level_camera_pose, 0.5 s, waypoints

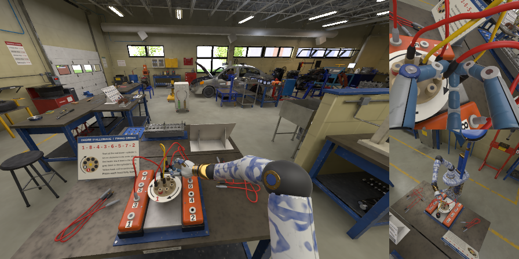R -126 522 547, -86 30 42, 45 2 89, 6, tips 0 -17 144, 7 4 142, -7 4 142. Base. Camera 751, 0 46 89, 100 0 0
R469631387414530542545502589006t500500500i500500500m500500500 B500500500

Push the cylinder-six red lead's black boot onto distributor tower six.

R462640390414529541543501590004t500521487i502489498m500487496
